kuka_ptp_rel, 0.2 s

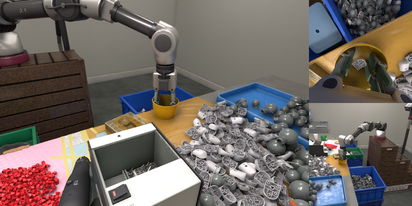R joints -43 76 34 0 67 -95, 895 417 779, 4 4 -100, 67 74 5, 40. Camera 1377 51 1131, -73 48 -48, 53 84 3

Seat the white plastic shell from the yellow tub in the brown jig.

PTP_REL {A1 0.01, A2 0.09, A3 -0.18, A4 0.00, A5 0.11, A6 -0.02}
GRIP(40.6)
